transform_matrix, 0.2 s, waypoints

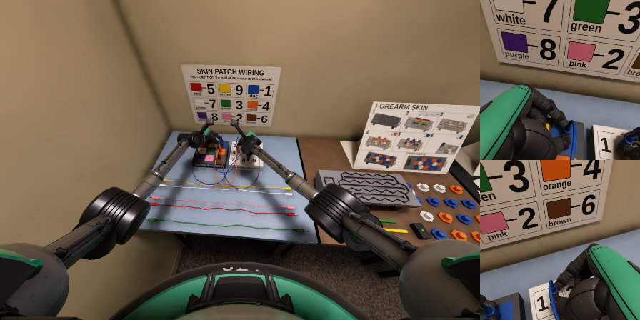R 664 0 64, 39 49 -78, 77 -63 -1, 0, tips 12 37 124, 16 57 126, 7 45 63, -10 43 56, -22 42 51. L 672 99 62, 19 -62 -76, -94 -34 4, 0, tips 14 -38 123, 21 -57 126, 6 -45 63, -10 -43 56, -22 -42 51. Base. Head 0 49. Camera 88 0 618, 64 0 -77, 0 -100 0
right matrix: 0.499 0.773 0.392 0.664 0.595 -0.634 0.495 0.000 0.631 -0.014 -0.776 0.064; gripper: 0.000; thumb: 0.012 0.037 0.124; index: 0.016 0.057 0.126; middle: 0.007 0.045 0.063; ring: -0.010 0.043 0.056; little: -0.022 0.042 0.051
left matrix: 0.283 -0.940 0.192 0.672 -0.710 -0.340 -0.617 0.099 0.645 0.038 -0.763 0.062; gripper: 0.000; thumb: 0.014 -0.038 0.123; index: 0.021 -0.057 0.126; middle: 0.006 -0.045 0.063; ring: -0.010 -0.043 0.056; little: -0.022 -0.042 0.051
base: 0.000 0.000 0.000
head: 0.002 0.849

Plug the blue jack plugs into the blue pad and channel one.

right matrix: 0.502 0.772 0.389 0.664 0.595 -0.635 0.493 -0.001 0.627 -0.016 -0.779 0.050; thumb: 0.018 0.060 0.115; index: 0.020 0.033 0.115; little: -0.021 0.042 0.052
left matrix: 0.277 -0.940 0.199 0.673 -0.711 -0.340 -0.615 0.100 0.646 0.029 -0.763 0.051; thumb: 0.018 -0.059 0.115; index: 0.021 -0.035 0.116; middle: 0.006 -0.045 0.065; ring: -0.011 -0.042 0.057; little: -0.022 -0.041 0.052
head: -0.003 0.836
